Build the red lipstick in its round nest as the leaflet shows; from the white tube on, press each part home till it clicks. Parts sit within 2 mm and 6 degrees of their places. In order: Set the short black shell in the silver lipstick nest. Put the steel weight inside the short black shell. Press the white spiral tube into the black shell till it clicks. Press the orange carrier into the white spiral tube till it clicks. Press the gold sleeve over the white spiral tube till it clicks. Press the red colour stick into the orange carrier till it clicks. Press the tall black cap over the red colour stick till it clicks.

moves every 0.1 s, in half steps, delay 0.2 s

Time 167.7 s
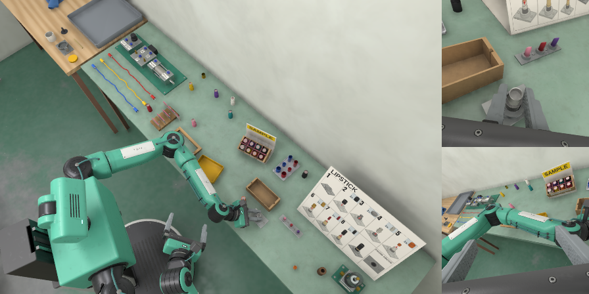C563 R455773322506543590588539475110e477816214 L520864348581558506508500400034e423822421

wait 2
R495496503502496500500
R493494509504492501500e498506502
R490492515506488499500e497506495
R488488516510482499500e494508497
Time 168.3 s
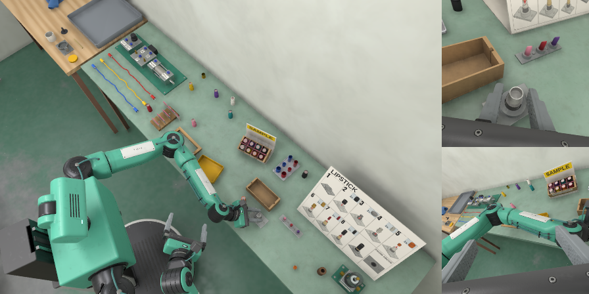C563 R455772322504542591589540477110e477816215 L520864348581559506508500400034e423822421

R487482520514476500500e496514499
R491476523520474501500e494516499
R494468525526474502500e494518499
R503462525532476504500e492518499
